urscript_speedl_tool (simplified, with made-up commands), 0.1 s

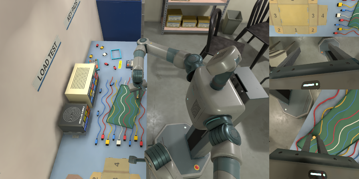R 9 1092 713, 0 100 0, -93 0 -36, 24. L 68 846 147, 0 100 0, -10 0 100, 128. Base. Camera 1119, -1 81 58, 100 1 0

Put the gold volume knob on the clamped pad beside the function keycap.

right: speedl(in_tool([0.003, 0.003, -0.004, 0.00, 0.00, 0.00]), a=5)
right: rq_move(231)
left: speedl(in_tool([0.000, 0.000, 0.000, 0.00, 0.00, 0.00]), a=5)
left: rq_move(0)
set_base([0.000, 0.000, 0.00])
